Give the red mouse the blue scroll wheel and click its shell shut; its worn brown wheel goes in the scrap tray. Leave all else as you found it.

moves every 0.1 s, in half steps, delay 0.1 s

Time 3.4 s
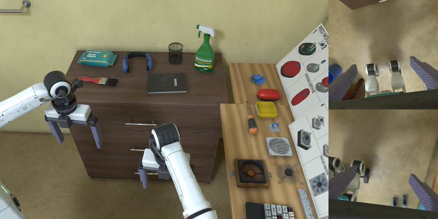C547 R499709357500600500599500484128e521660288 L424696393500600500599500484128e364644352

hold
R500496500 L500496500
R500484500e500484500 L500484500e500484500
R500468500e500466500 L500468500e500466500
R500456500e500456500 L500454500e500458500
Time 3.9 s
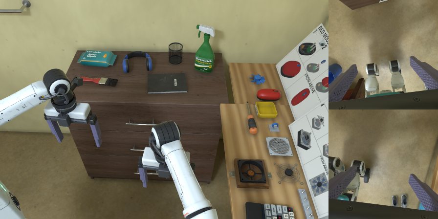C547 R499706357500600500599500484128e521659288 L424693394500600500599500484128e364643352

R500448500e498454501 L500448500e504460500
R500452500e498456501 L500454500e502460499
R500458500e500458500 L500458500e500460500
R500460500e500460500 L500458500e500460500
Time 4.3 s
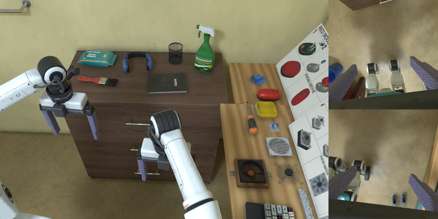C547 R499695357500600500599500484128e521649288 L424682393500600500599500484128e364634352

R500460500e500460500 L500460500e500460500
R500462500e500460500 L500464500e500460500
R500464500e502462499 L500464500e498460501
R500472500e504466500 L500472500e496458500
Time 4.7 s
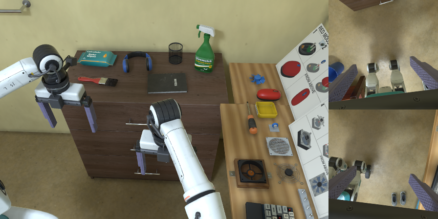C547 R499686357500600500599500484128e521640288 L424673393500600500599500484128e364625352

R500486500e504480500 L500486500e496472500
hold
hold
hold
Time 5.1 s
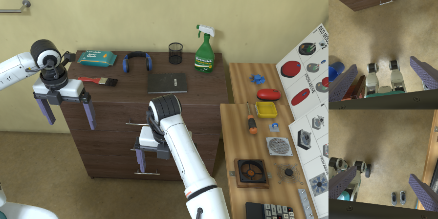C547 R499684357500600500599500484128e521635288 L424671393500600500599500484128e364619352

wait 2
R500500500 L502500499
L508504498498498497500
L518508494495498491500
L528512488493496488500
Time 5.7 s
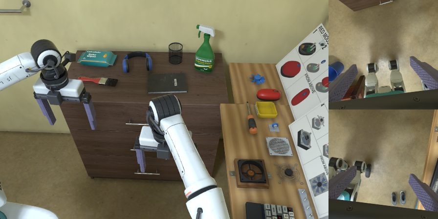C547 R499684357500600500599500484128e521635288 L425671393501600499599499485128e364619352

L537514485490492483500e494502506
L546516480487490478500e492502507
L555516475483488475500e490504511
L565514468478484471500e488506514
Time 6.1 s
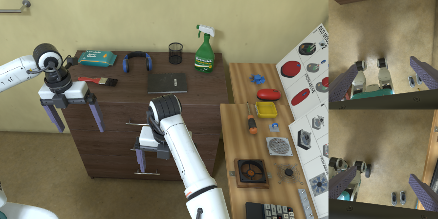C547 R499684357500600500599500484128e521636288 L433674390514599492598485491128e362620354

L572508464474478469500e486506515
L577500461469474467500e484508516
L581492461462470464500e482508520
L584484464457464463500e478510522
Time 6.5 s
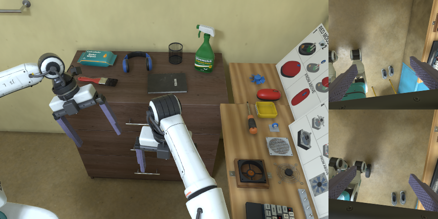C547 R499684357500600500599500484128e521636288 L449676382538590478592464511128e360622357

L582474470451458464500e478512522
L579464481443452466500e477514523
L574458496438448470500e475516524
L565458512433442473500e473518525
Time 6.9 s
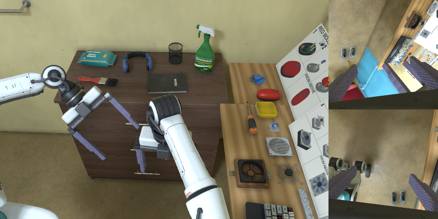C547 R499684357500600500599500484128e521635288 L467671375568565466571454554128e356624362

L552464529426438477500e470518525
L540474548419436481500e470520525
L525492566413432487500e471522526
L508518577410430493500e470524525
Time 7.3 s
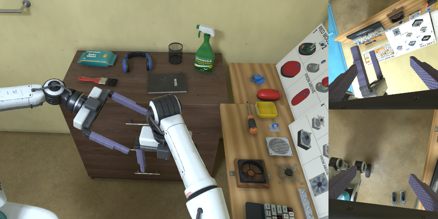C547 R499684357500600500599500484128e521635288 L479663381591533476529489595128e350628367

L488546582407430500500e469524523
L471572580401428505500
L453590574396426508500
L439596562396426508500
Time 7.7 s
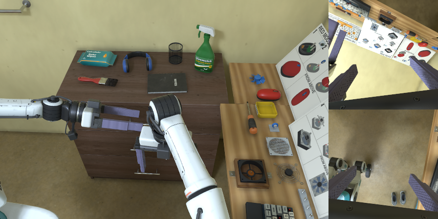C547 R499684357500600500599500484128e521635288 L477672399596527508477558578128e344633372

L433584547400428504500e465528519
L433570535408432501500
L435558527416434499500
L436554517423436495500
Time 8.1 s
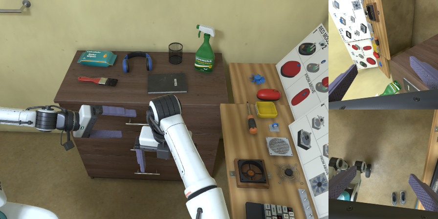C547 R499684357500600500599500484128e521636288 L463691410583546530453588496128e336639376

L433552512427436494500e469526511
L431550506431438497500e473524509
L432546499435438497500e476520507
L433544493441438498500e475518505
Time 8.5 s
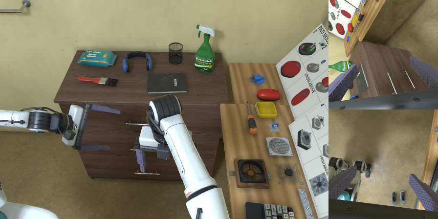C547 R499684357500600500599500484128e521636288 L448703413568563536475567430128e329645378

L432544487446440499500e475520505
L434542483449444500500e477518504
L437536479454446501500e479516503
L438532478458448504500e480516502
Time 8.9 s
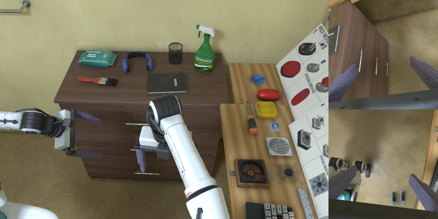C547 R499684357500600500599500484128e521635288 L433712410553578534515530406128e323649379

L442528476463452504500e482516501
L446526476468456505500e484514500
L451520476471460506500e487512501
L454518478475464505500e487512501
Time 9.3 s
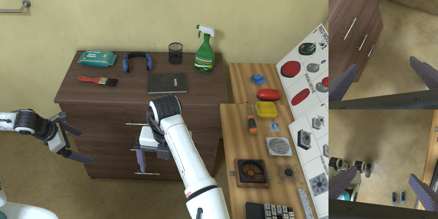C547 R499684357500600500599500484128e521636288 L420719405539588527550505413128e319652380

L460514480480468505500e491510501
L464512482482472506500e490506499
L470508485487478505500e493508500
L478506487491484505500e494508501
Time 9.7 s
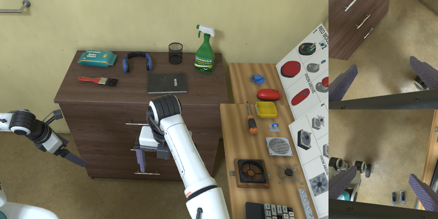C547 R499684357500600500599500484128e521635288 L411722400530593521570494429128e316654380

L485506490493488504500
L491504496495492503500
hold
hold
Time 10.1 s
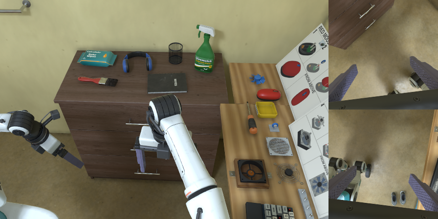C547 R499684357500600500599500484128e521635288 L407723398525595519577492437128e315655380

hold
hold
R504500500500502500500
R508500498501506502500
R513502495502510503500
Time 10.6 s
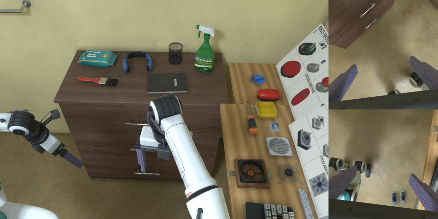C547 R500684357500600500599500483128e521636288 L407723398525595518577492437128e315655380

R518502494503514505500e505510481
R519504493504518507500e505512476
R523506491504520507500e509518476
R527508491504522507500e511522475
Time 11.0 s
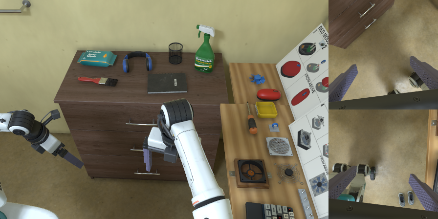C547 R504685355495600504595506469128e523640283 L407723398525595518577492437128e315655380

R529510490503526510500e512528474
R526514489504528511500e514534473
R527518491504528514500e514538473 L499500498
R524522493502530515500e515542477
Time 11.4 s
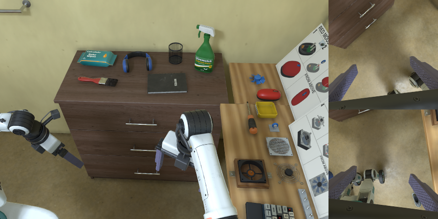C547 R509687353488599509587515453128e526645278 L407723398525595518577492437128e315655380

R520528495503530517500e515546482
R516532500501528518500
R509534504500528519500
R503536510498526520500e513554499
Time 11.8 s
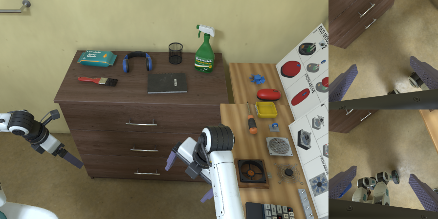C547 R514695353475596515569528433128e530659274 L407723398525595519577492437128e315655380

R497536514496524521500e513554506
R488538519496522521500e513554518
R480536526495520519500e513554525
R473534532492516518500e511550535
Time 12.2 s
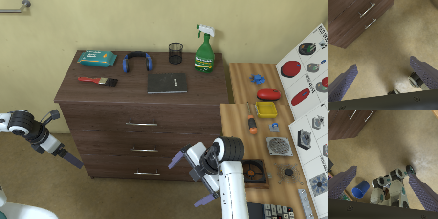C547 R512702357464592517553536423128e532668275 L407723398525595518577492437128e315655380

R466532537491514517500e509542543
R459528541489512513500e506540550
R455524541490508511500e503530556 Le500496500
R451520543490504506500e501516557 Le502500499
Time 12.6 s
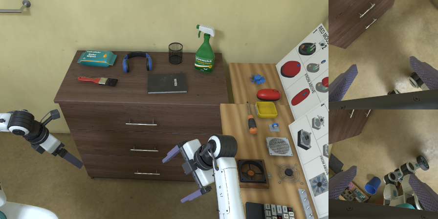C547 R504708365455588515541535416128e534678285 L407723398525595519577492437128e315655380

R449514544490502503500e499510566
R449512544490500499500e497502565
R452514540491498496500e493490562 Le500500500
R454512536491496493500e490480557 Le500504500
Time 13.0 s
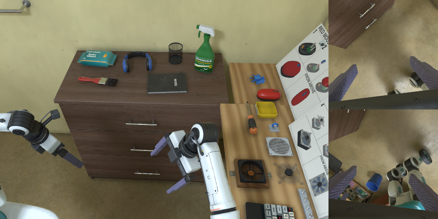C547 R493712375454588508540528413128e534681299 L407723398525595519577492437128e315655380

R460510535494494490500e489476556 Le500502500
R467508531496494489500e486472550
R474506527495494487500e486468543
R481504523495496484500e484462540
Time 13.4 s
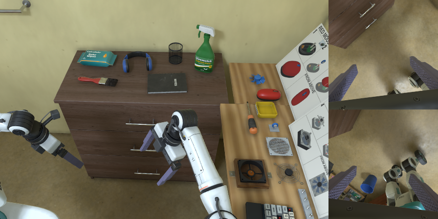C547 R485714382461592501545520413128e531676311 L407723398525595519577492437128e315655380

R487504522497498483500e484462533
R493500520499498482500e484464528
R499498517499498482500e481456527
R504498514499500482500e483460519
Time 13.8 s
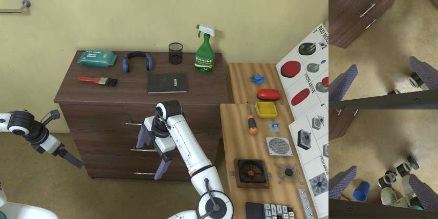C547 R482714387474596497550511414128e528667320 L407723398525595519577492437128e315655380

R508496514500502484500e484464516
R510494513500502484500e485468514
R509492511501502486500e486470511
R510494508500502488500e488474507
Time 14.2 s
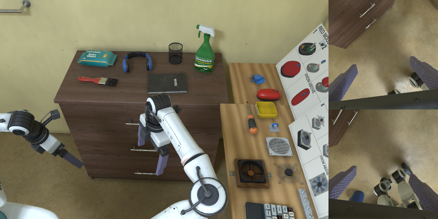C547 R484713389486599496550504413128e524659324 L407723398525595519577492437128e315655380

R510494506501502490500e492480502
R507496503500502493500e494486501
R504498502500500496500
hold
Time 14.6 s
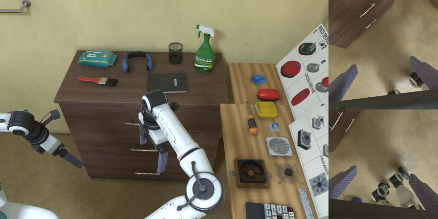C547 R486712391492600497548501412128e522654325 L407723398525595518577492437128e315655380

hold
hold
R505498509500502500460 L518496510501504497460
R508498518500504500460 L538492521504510495460
R510498529500504500460 L561490532508516493460
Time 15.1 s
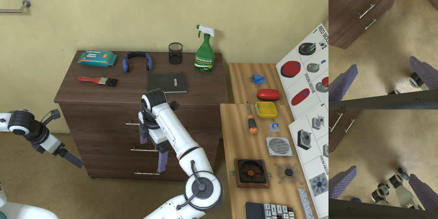C547 R486712391493600497548501412128e521654325 L408723399526595518576492436128e316656380

R513496534500504500500 L580486541509518492500
R515496540500506500460 L588482546511520491463
R517496548500506500460 L589482547511522491500
R513496553500506500460 L589482547513522490500e563510509
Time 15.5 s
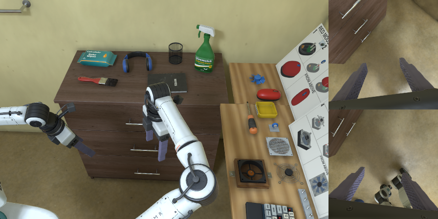C547 R489711399492600496545500411082e518654330 L424720407533592520566492426075e328658383

R508496553502508499460 L589482547513522490500e563510504
R504498554502508499460 L589482545512522488500e565516503
R499500554500508500478 L591482544512524488500e567520500
R488504551500506500500 L592482541513526487500e570518496
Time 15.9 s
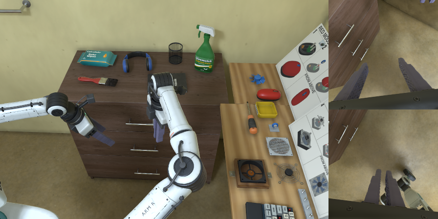C547 R491710410492600497540500408001e511654340 L444716417543588520552494415075e343661384

R477506548502504499500 L595486534514524489500
R475504540502504499500 L596492517511516491500
R479504531502504499500 L591500500506508494500
R484504524 L570502489505504497500
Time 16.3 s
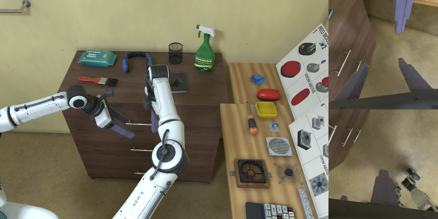C547 R487711421492600496536500407000e501655349 L465713424552583519536498407075e361665382

R485504518502502499500 L546506484503502498500
R490502511 L524504490
L508500498
hold
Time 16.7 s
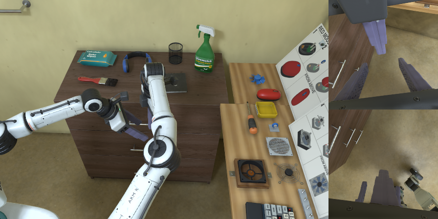C547 R484712425492600497535500406000e496656353 L476714421554582519534499406075e371667378

hold
hold
B502500494
B504500484
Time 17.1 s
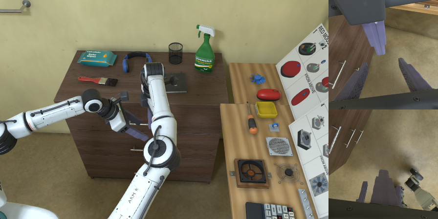C547 R484712425492600497535500406000e496655353 L476714421554582519534499406075e371667378

B507500472
L503502498 B510500462
R503500498 B513499452
B515499444
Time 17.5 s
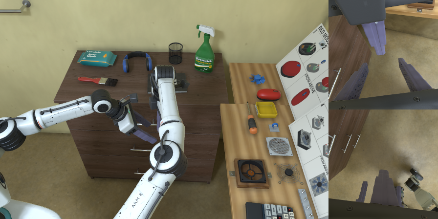C547 R495712420492600498527500404000e502655347 L487714417556582515527500404075e379667383

B517499436
L502500499 B518499431
R502500499 B520499427
B520499424
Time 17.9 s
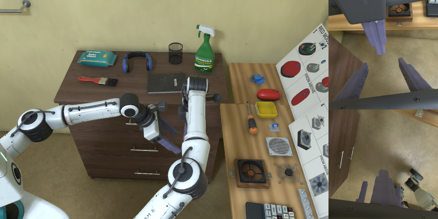C547 R521712405492600500508500400000e514655332 L512714404557582504508499400075e400667391

B520498423
B520498424
B519499427
B518499432
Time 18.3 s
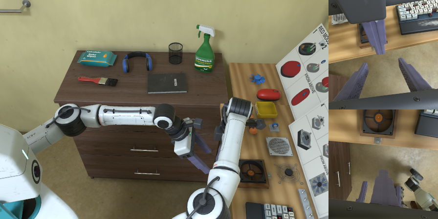C547 R548712381492600502485500401000e524655312 L539714382556582490484499401075e427667395

R498500501 B517499438
B515499445
B512499454
R498498501 L498498501 B509500464
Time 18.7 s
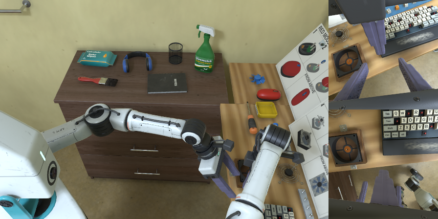C547 R566712357492600503466500406000e528656294 L557714359553582480465500406075e449667394

B506500474
R498500504500500500500 B504500485
L499500503 B503500496
R499500503 B507500503
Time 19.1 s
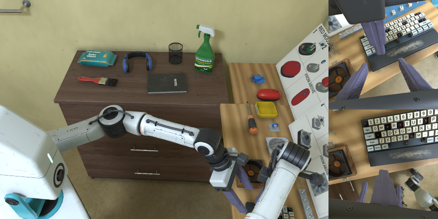C547 R571712345493600504458500409000e528656286 L563714349552582475457500410075e459667393

L499500503 B515500508
B526500512
B535501516
B543501519
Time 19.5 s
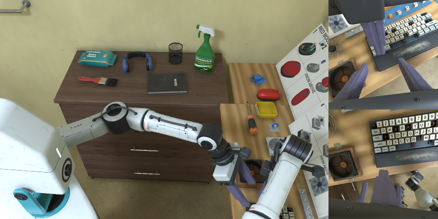C547 R575712353493600504460501409000e534656292 L567714356553582476459500409075e462667398

B549501522
L501502502 B555501525
R501502502 B560501528
L499500503 B564502530
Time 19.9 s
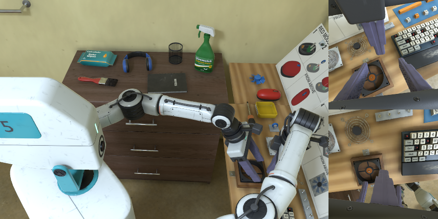C547 R591712381492600503467500406000e558656321 L583714383554582481467500406075e476667420

B566502530
B567502531
B567502531
B566502531
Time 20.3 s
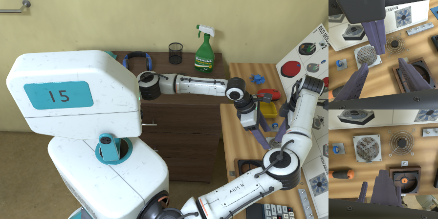C547 R605712412492600502475500403000e574656345 L597714414555582485475500403075e486667438

B563502529
L500500500 B559502527
B554501525
B547501522
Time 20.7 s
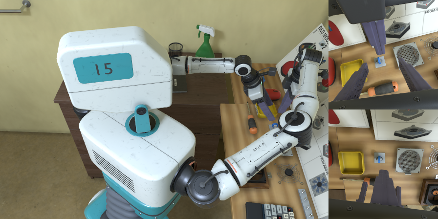C547 R618712447492600501484500401000e593656378 L609714448557582490483499401075e496667462

B540501519
L500498496 B532500515
R499498498 B524500511
B515500507
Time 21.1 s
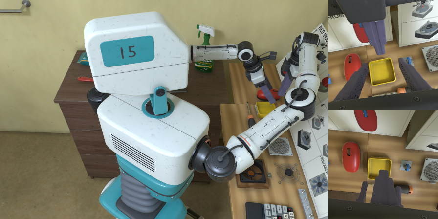C547 R624712470492600501490500401000e603656400 L615714471557582493489499401075e502667478

hold
hold
hold
hold
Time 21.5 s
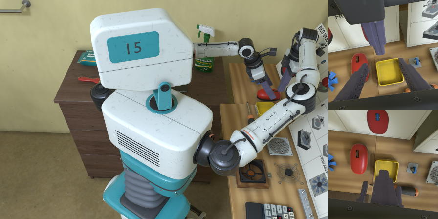C547 R625712475492600501491500400000e605656404 L616714475557582494491499400075e503667481

hold
hold
hold
hold
B510500500
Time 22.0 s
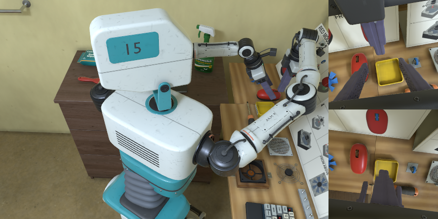C547 R625712475492600501491500400000e605656404 L616714475557582494491500400075e503667481

B525500500
B539500500
B545500500
B541500500
